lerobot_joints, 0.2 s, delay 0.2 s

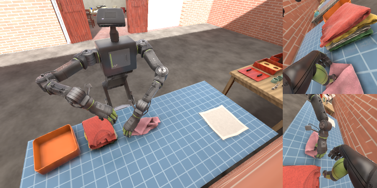R joints 85 58 -76 92 107 -67 -32, 511 -234 1009, 0 1 -100, 45 89 1, 50, tips 15 14 124, 21 79 126, 4 79 125, -12 80 121, -28 82 110. L joints 75 4 -96 62 92 -41 -20, 521 -118 811, -1 1 -100, -28 96 1, 35, tips 15 -22 124, 21 -72 125, 4 -72 125, -13 -72 122, -27 -75 110. Torso joints 407. Base. Camera 990 -262 1607, -66 33 -68, 44 90 0
{"right_j1.pos": 84.8, "right_j2.pos": 58.1, "right_j3.pos": -75.8, "right_j4.pos": 92.1, "right_j5.pos": 106.8, "right_j6.pos": -67.4, "right_j7.pos": -31.9, "right_grip.pos": 52, "right_thumb_x.pos": 15.1, "right_thumb_y.pos": 14.3, "right_thumb_z.pos": 124.4, "right_index_x.pos": 21.0, "right_index_y.pos": 79.5, "right_index_z.pos": 125.7, "right_middle_x.pos": 4.1, "right_middle_y.pos": 79.1, "right_middle_z.pos": 125.0, "right_ring_x.pos": -12.5, "right_ring_y.pos": 79.7, "right_ring_z.pos": 121.2, "right_little_x.pos": -27.7, "right_little_y.pos": 81.7, "right_little_z.pos": 109.5, "left_j1.pos": 74.7, "left_j2.pos": 3.9, "left_j3.pos": -96.4, "left_j4.pos": 61.6, "left_j5.pos": 92.2, "left_j6.pos": -41.3, "left_j7.pos": -20.4, "left_grip.pos": 37, "left_thumb_x.pos": 14.9, "left_thumb_y.pos": -21.5, "left_thumb_z.pos": 124.3, "left_index_x.pos": 20.7, "left_index_y.pos": -71.6, "left_index_z.pos": 125.0, "left_middle_x.pos": 4.2, "left_middle_y.pos": -71.8, "left_middle_z.pos": 125.2, "left_ring_x.pos": -12.7, "left_ring_y.pos": -72.3, "left_ring_z.pos": 121.5, "left_little_x.pos": -27.3, "left_little_y.pos": -74.7, "left_little_z.pos": 109.6, "t1.pos": 407.1, "forward.pos": 0.0, "left.pos": 0.0, "turn_left.pos": 0.0}

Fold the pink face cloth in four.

{"right_j1.pos": 84.8, "right_j2.pos": 58.0, "right_j3.pos": -75.8, "right_j4.pos": 92.1, "right_j5.pos": 106.8, "right_j6.pos": -67.4, "right_j7.pos": -31.9, "right_grip.pos": 52, "right_thumb_x.pos": 15.1, "right_thumb_y.pos": 14.2, "right_thumb_z.pos": 124.4, "right_index_x.pos": 21.0, "right_index_y.pos": 79.5, "right_index_z.pos": 125.6, "right_middle_x.pos": 4.2, "right_middle_y.pos": 79.2, "right_middle_z.pos": 125.0, "right_ring_x.pos": -12.4, "right_ring_y.pos": 80.4, "right_ring_z.pos": 121.1, "right_little_x.pos": -27.8, "right_little_y.pos": 81.9, "right_little_z.pos": 109.5, "left_j1.pos": 74.1, "left_j2.pos": 3.7, "left_j3.pos": -96.6, "left_j4.pos": 61.6, "left_j5.pos": 91.5, "left_j6.pos": -40.5, "left_j7.pos": -20.3, "left_grip.pos": 37, "left_thumb_x.pos": 15.1, "left_thumb_y.pos": -21.5, "left_thumb_z.pos": 124.3, "left_index_x.pos": 20.7, "left_index_y.pos": -71.6, "left_index_z.pos": 124.9, "left_middle_x.pos": 4.4, "left_middle_y.pos": -71.4, "left_middle_z.pos": 125.0, "left_ring_x.pos": -12.7, "left_ring_y.pos": -72.4, "left_ring_z.pos": 121.5, "left_little_x.pos": -27.2, "left_little_y.pos": -74.7, "left_little_z.pos": 109.7, "t1.pos": 407.1, "forward.pos": 0.0, "left.pos": 0.0, "turn_left.pos": 0.0}
